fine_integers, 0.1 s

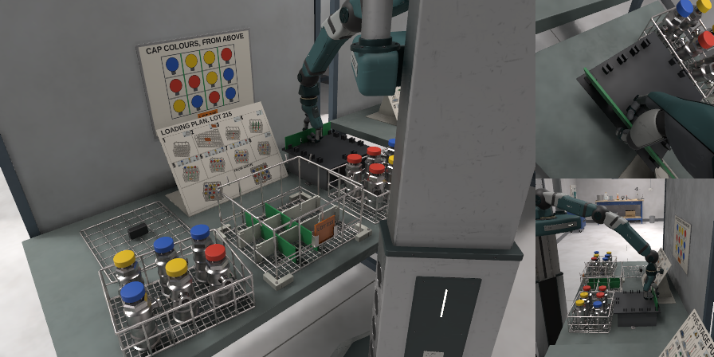R 612 336 874, 37 47 -80, -49 -63 -60, 7, tips 17 47 121, 23 68 98, 5 70 104. Base. Camera -835 268 1443, 87 14 -46, 13 -99 -6
61169,33621,87395,-23844,8155,-2697,695,1674,4722,12129,2301,6840,9778,471,6994,10373,0,0,0

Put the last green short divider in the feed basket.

61164,33663,87390,-23839,8151,-2708,753,1677,4709,12132,2302,6834,9783,469,6988,10378,6,1,-2
